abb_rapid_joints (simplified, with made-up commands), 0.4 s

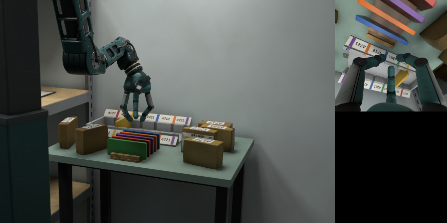R joints -18 12 88 -38 -98 -90, 455 59 100, 5 6 -100, -23 97 5, 28, tips 0 -22 153, 20 11 152, -19 11 153. Torso joints 835. Base. Camera -704 -906 455, 79 57 -22, 59 -81 2
MoveAbsJ [-18.1,11.6,88.5,-37.8,-98.3,-90.1], v10, fine, tool0;
g_MoveTo 28.4;
Set_thumb [0.0,-22.5,152.6];
Set_index [19.6,11.3,152.5];
Set_middle [-19.3,11.2,152.6];
Set_torso [835.3];
Set_base [0.0,0.0,0.0];

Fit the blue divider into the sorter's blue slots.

MoveAbsJ [-14.4,9.2,91.6,-38.7,-107.2,-80.1], v150, fine, tool0;
Set_thumb [0.0,-22.4,152.5];
Set_index [19.6,10.7,152.3];
Set_middle [-19.4,10.6,152.5];
Set_base [-0.1,0.0,0.0];
